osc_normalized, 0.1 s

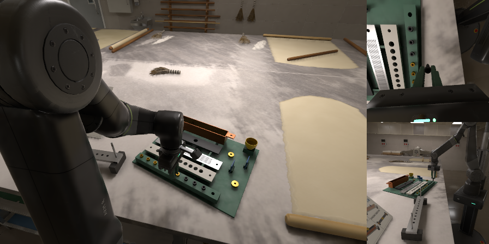R 188 -345 132, -1 0 -100, -29 96 0, 15. Base. Camera -112 -66 677, 53 -59 -61, -74 -67 0

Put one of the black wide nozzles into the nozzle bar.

[0.129, 0.075, 0.002, -0.004, -0.003, 0.024, 1.00, 0.000, 0.000, 0.000]
